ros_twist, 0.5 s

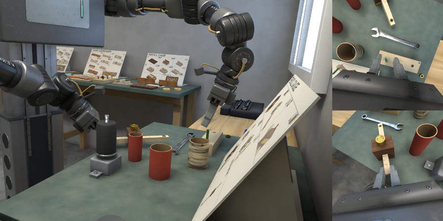R 367 25 31, 39 59 -71, 83 -55 1, 15. L 581 221 101, -31 -11 -95, -36 93 0, 33. Camera 967 -461 306, -61 76 -23, 77 64 6

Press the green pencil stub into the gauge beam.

right_twist: {linear: {x: 0.000, y: 0.000, z: 0.000}, angular: {x: 0.00, y: 0.00, z: 0.00}}
right_gripper: {position: 0.000}
left_twist: {linear: {x: 0.014, y: 0.012, z: -0.055}, angular: {x: -0.01, y: 0.02, z: 0.24}}
left_gripper: {position: 0.033}
